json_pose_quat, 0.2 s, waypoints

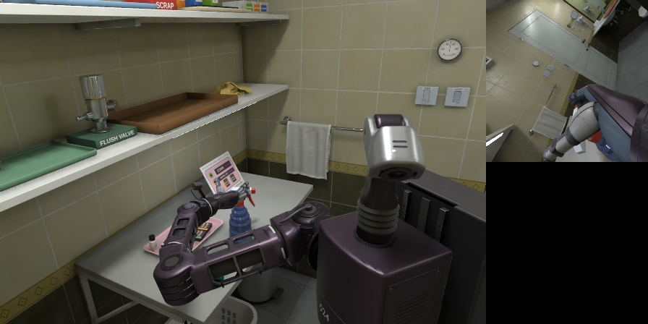R 123 -564 1102, -47 -87 17, -88 44 -18, 81, tips 13 -10 103, 18 89 104, 3 90 105, -10 90 102, -24 88 86. Base. Camera 429 375 1564, -32 -87 -37, -93 36 -4
{"arm": {"position": [0.123, -0.564, 1.102], "rotation": [0.617, 0.278, -0.582, 0.451], "gripper": 0.081, "thumb": [0.013, -0.010, 0.103], "index": [0.018, 0.089, 0.104], "middle": [0.003, 0.090, 0.105], "ring": [-0.010, 0.090, 0.102], "little": [-0.024, 0.088, 0.086]}, "base": [0.000, 0.000, 0.000]}

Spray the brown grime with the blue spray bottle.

{"arm": {"position": [0.106, -0.540, 1.026], "rotation": [0.623, 0.335, -0.621, 0.337], "ring": [-0.010, 0.091, 0.102]}}
